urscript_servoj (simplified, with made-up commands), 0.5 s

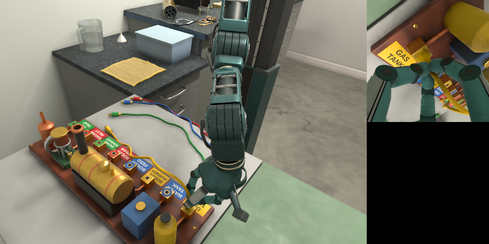R joints -35 41 50 13 -90 90, 522 260 84, 26 -37 -89, 51 -73 45, 1, tips 0 -5 149, 10 6 152, -9 5 152. Torso joints 833. Base. Camera 806 468 581, -59 -53 -61, -69 72 5
servoj([-0.6119, 0.7073, 0.8719, 0.2288, -1.5760, 1.5711])
rq_move(253)
set_thumb([0.000, -0.005, 0.149])
set_index([0.010, 0.006, 0.152])
set_middle([-0.009, 0.005, 0.152])
set_torso([0.833])
set_base([0.000, 0.000, 0.0000])

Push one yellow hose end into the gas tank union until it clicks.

servoj([-0.6747, 0.6855, 0.9192, 0.1461, -1.6533, 1.4898])
rq_move(191)
set_thumb([0.000, -0.027, 0.153])
set_index([0.023, 0.014, 0.152])
set_middle([-0.024, 0.013, 0.152])
set_base([0.000, 0.000, -0.0007])
